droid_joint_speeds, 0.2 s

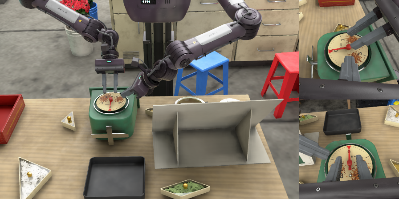R joints 86 68 -128 139 -1 -64 -78, 435 -179 172, 76 4 -65, 5 -100 0, 30. L joints 72 24 -88 86 -46 18 -131, 459 -120 170, -17 -74 -65, -97 22 0, 0. Torso joints 790. Base. Camera 1430 38 921, -78 -5 -62, -4 100 -3

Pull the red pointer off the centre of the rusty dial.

[-0.20, -0.01, -0.01, -0.10, 0.50, 0.05, -0.42, 0.73, -0.03, -0.06, -0.03, -0.07, 0.03, -0.02, -0.02, 1.00, 0.001, 0.000, 0.000, 0.00]
